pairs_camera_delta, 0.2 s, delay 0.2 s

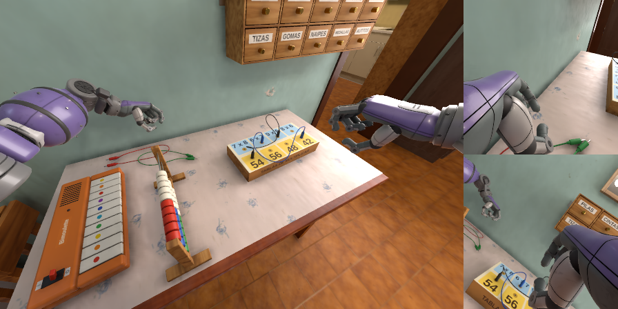R 237 -41 349, -34 33 88, -54 -83 10, 11, tips 17 28 106, 18 65 107, 7 43 74, -10 40 66. L -274 -106 588, 56 69 46, -29 68 -67, 12, tips 17 -28 107, 17 -66 107, 6 -43 74, -10 -40 66. Base. Camera 471, 0 -72 -69

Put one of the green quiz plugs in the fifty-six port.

R: position x=+0 y=+0 z=+0 grip=-1 thumb thumb_x=+0 thumb_y=+0 thumb_z=+0 index index_x=+0 index_y=+0 index_z=+0 middle middle_x=+0 middle_y=+0 middle_z=+0 ring ring_x=+0 ring_y=+0 ring_z=-1 | L: position x=+13 y=+5 z=+1 rotation rx=+0.0 ry=+0.9 rz=+1.3 thumb thumb_x=+0 thumb_y=+0 thumb_z=+0 index index_x=+0 index_y=-1 index_z=+0 middle middle_x=+0 middle_y=+0 middle_z=+0 ring ring_x=+0 ring_y=+0 ring_z=+0 | base forward=+0 left=+0 turn_left=+0.0
